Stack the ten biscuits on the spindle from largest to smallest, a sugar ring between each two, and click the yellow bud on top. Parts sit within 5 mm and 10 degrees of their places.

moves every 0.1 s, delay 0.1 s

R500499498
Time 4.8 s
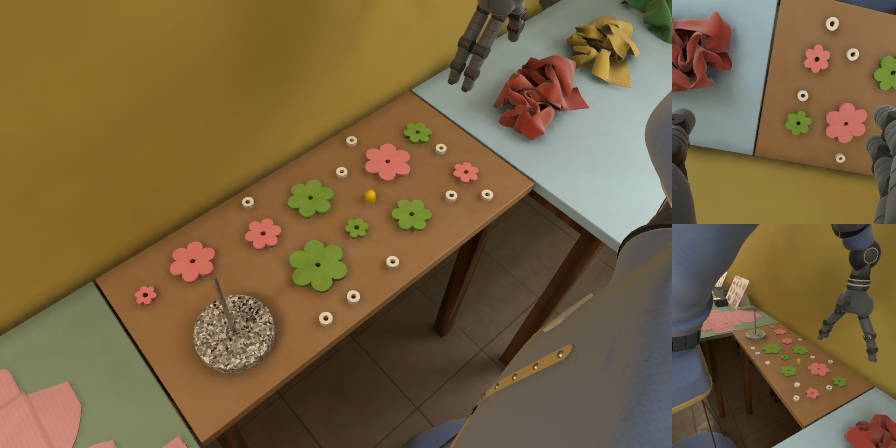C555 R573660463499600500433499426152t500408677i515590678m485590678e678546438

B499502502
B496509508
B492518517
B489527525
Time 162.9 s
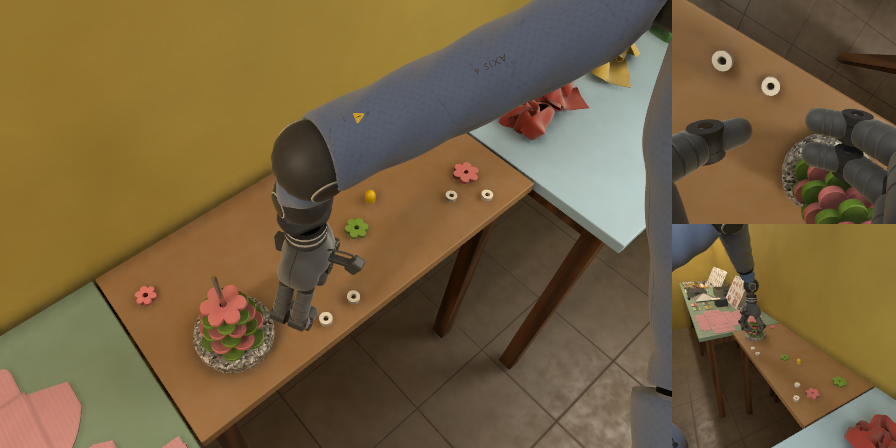C555 R491702355499600496462496408038t500465660i515525660m485525660e591571375

R513530501499494501500t500507499e505518508
R511528501t500506500e500515507
R507524501500499500500t500497501i500498499m500498499
R504518499501499500500t500502500i500499500m500499500
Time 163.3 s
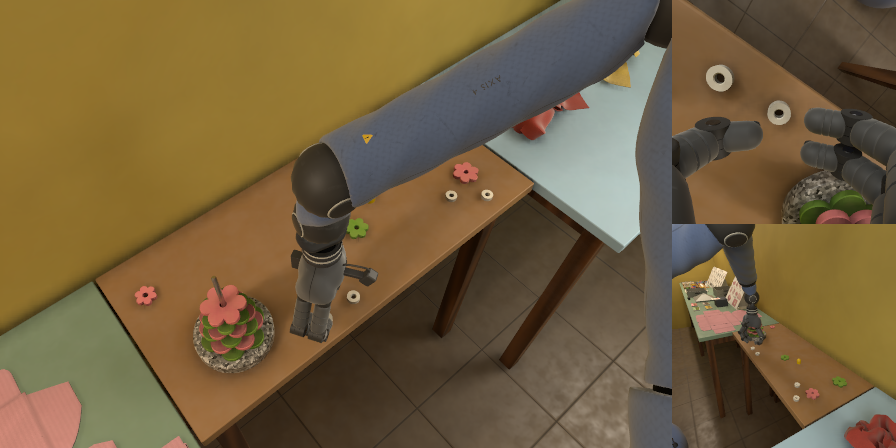C555 R496715356499600495467495406031t500472659i515525660m485525660e592578378

R503512499
R502506499i500501500m500501500
hold
hold
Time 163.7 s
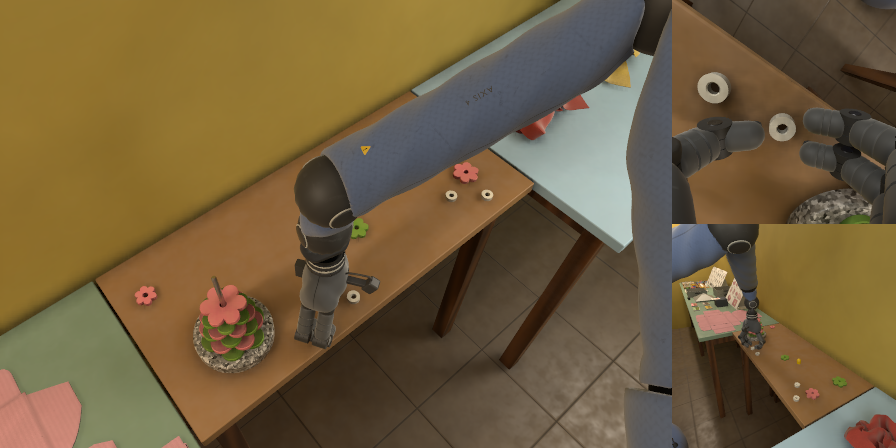C555 R496719356499600496468495405029t500473659i515525660m485525660e591580379

hold
R500505500t500505500i500495500m500495500
R500510501
R500508501
Rt500503500i500495500m500495500
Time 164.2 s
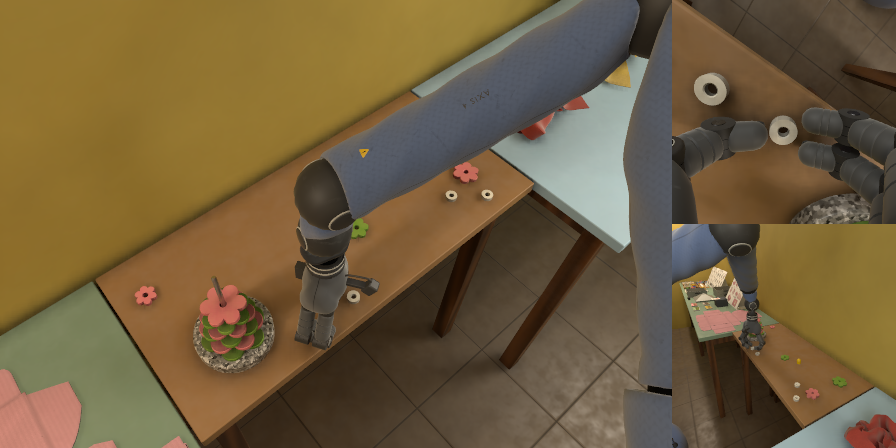C555 R496722356499600496468495405022t500477658i515521660m485521660e590583380

Ri500495500m500495500
Rt500502500
Rt500503500i500495500m500495500
Rt500499500i500500501m500495500
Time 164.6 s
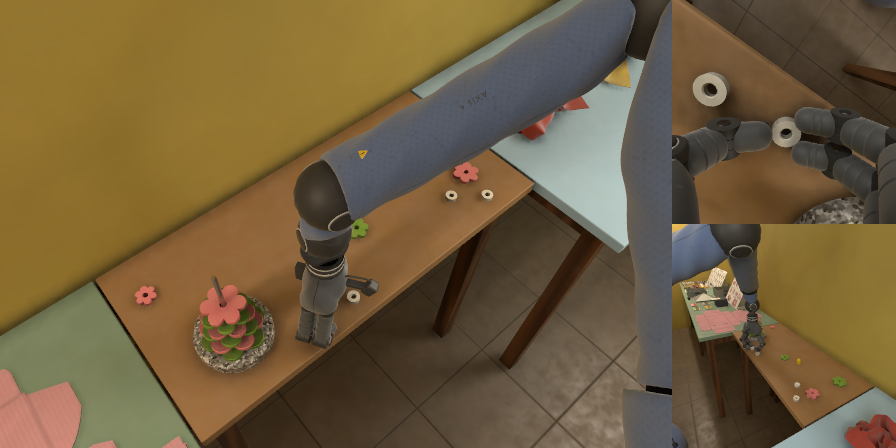C555 R496722356499600496468496405015t500479658i515517660m485516660e590583380

Rt500499500i500499500m500500501
Rt500502499i500498499m500499499
R501499499t500506498i500496498m500498498
R501497499t500508497i500495497m500495497
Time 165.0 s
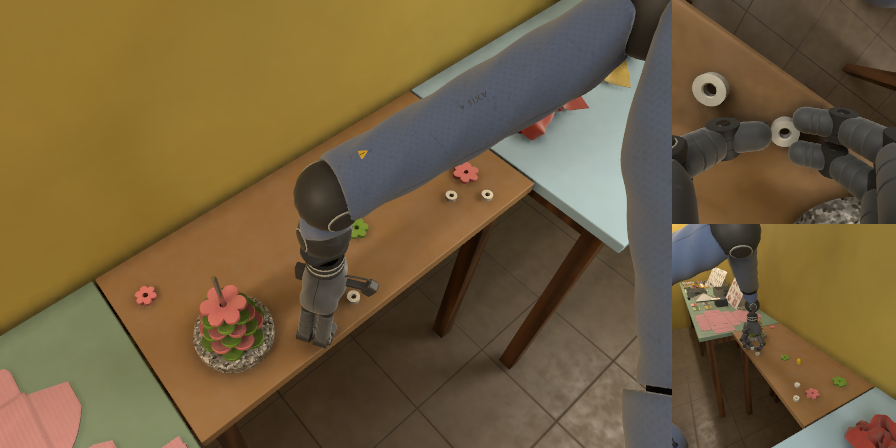C555 R496722356499600496468496405014t500479658i515516660m485515660e590582380

R499489499
R497478498t500507497i500493497m500494497
R492466497
R487457496e498479490
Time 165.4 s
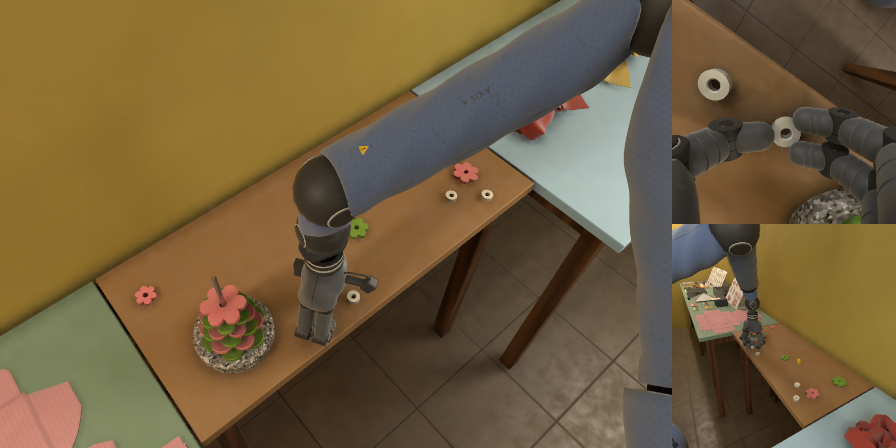C555 R495716356498600496468495405012t500481658i515516660m485515660e591578378

R482454495e493477489
R478453495
R476453495
R476454495
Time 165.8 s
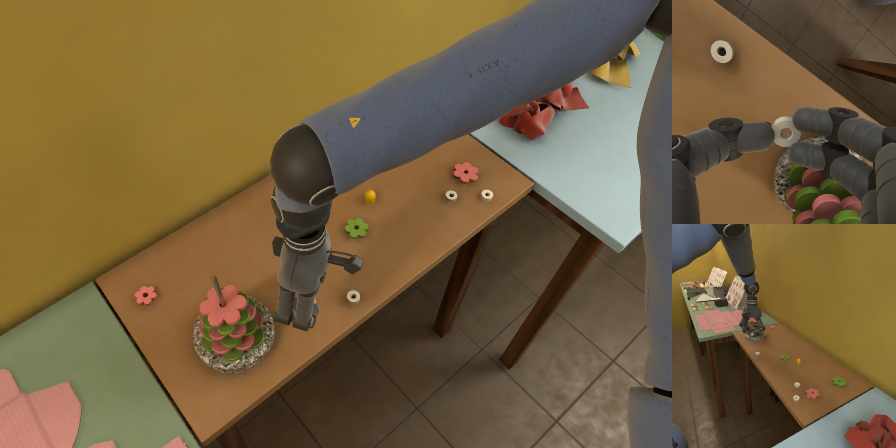C555 R487697354498600496468496405012t500481658i515516661m485515660e587567373

R476453494
R476453494
R476453494
R476453494e484473481
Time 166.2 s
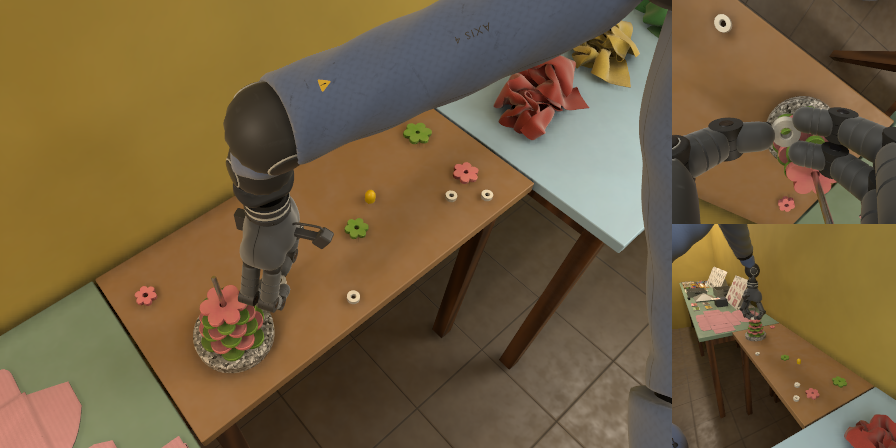C555 R476677352498600496468496405012t500481658i515516661m485515660e581555366

R474454494
R472458493
R469468493
R469481493
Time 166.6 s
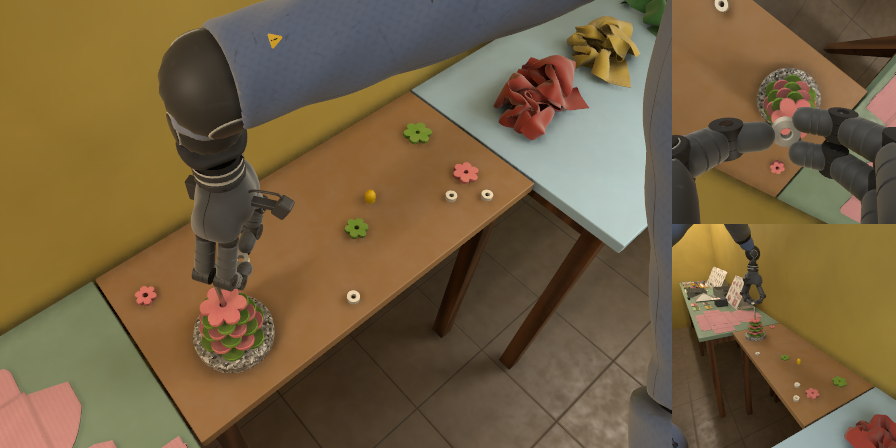C555 R464659350499600496468496405012t500481658i515516661m485515660e572544357

R479498495
R493510497
R500509499
hold
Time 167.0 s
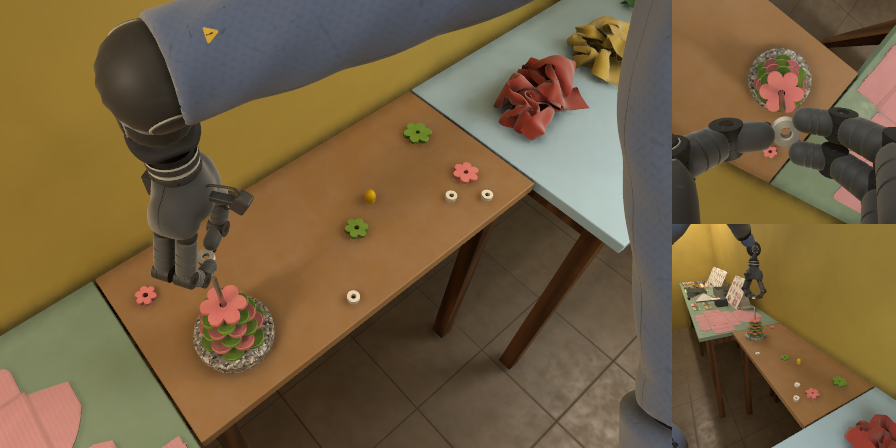C555 R456659349499600496468495405012t500481658i515516661m485515660e566544356

hold
R501498498i500492495
R501500499
R500507500499500500500
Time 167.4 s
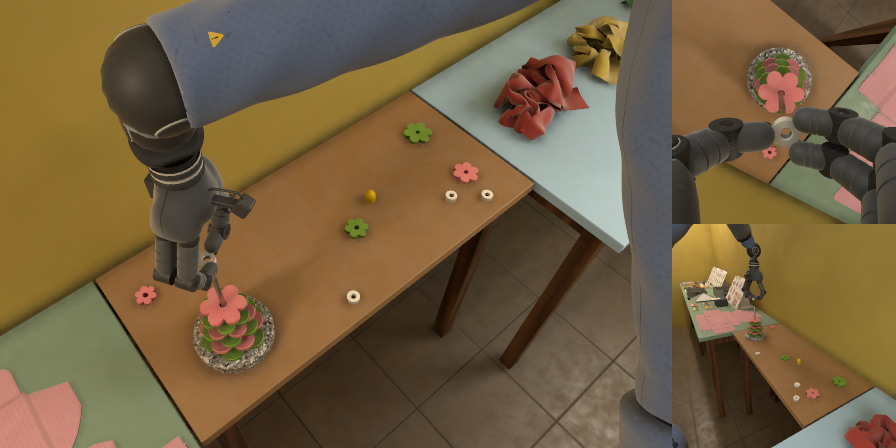C555 R456659349498600496468495405012t500481658i515516661m485515660e566544357

R500515499498500499500
R500518499498500499500
R500517499498500499500
R501513499498500499500
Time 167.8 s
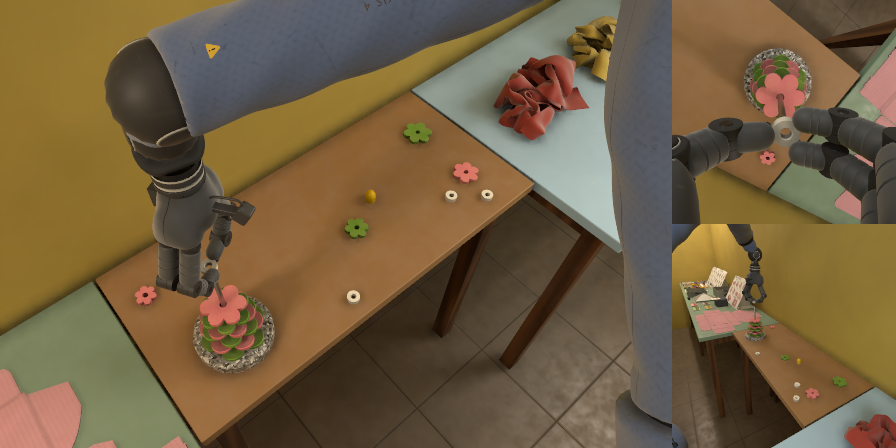C555 R456666349500600493468493406012t500481658i515516660m485515660e563548359

R501509499
R501507499499500500500
R501507499
R501507499
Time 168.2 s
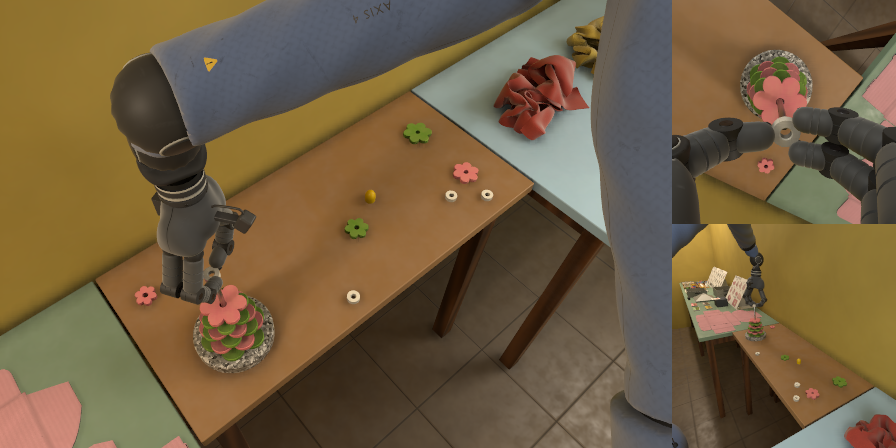C555 R456671349501600491468492406012t500481658i515516660m485515660e562550361

R501507498
R501510498
R501514499
R501521499
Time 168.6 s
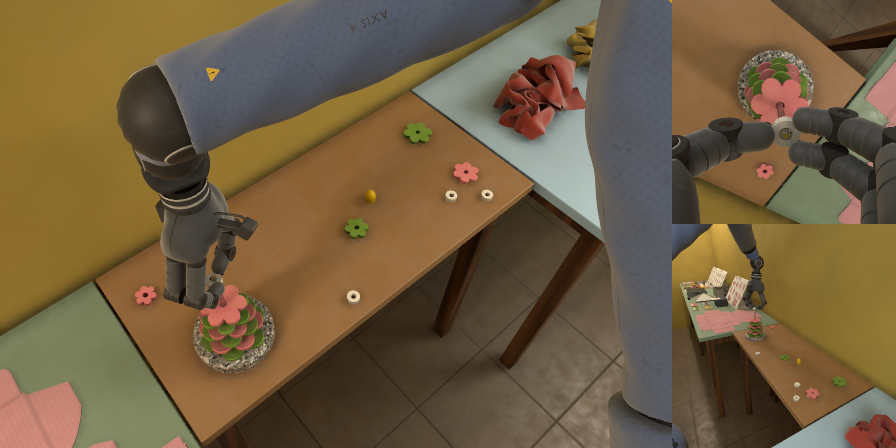C555 R456675349501600491468491406012t500481658i515516660m485515660e561553363

R501527499
R501527499
R501522499
R501515498
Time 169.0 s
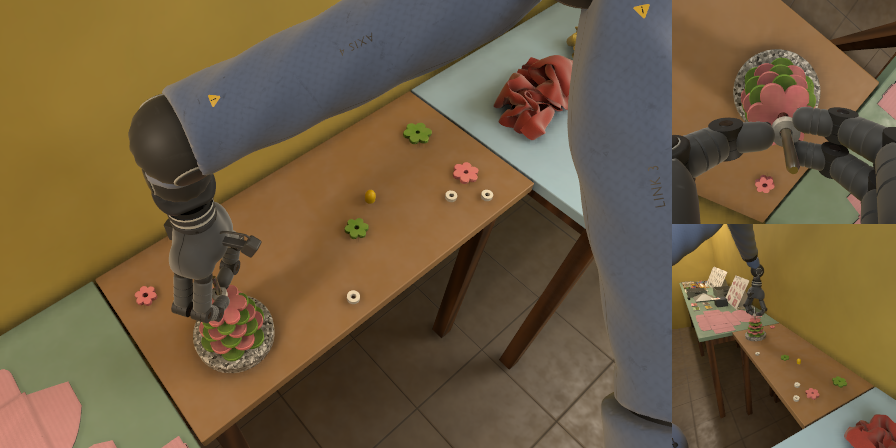C555 R456687349501600491468492406012t500481658i515516660m485515660e557558366

R501509498
R501504499
hold
hold
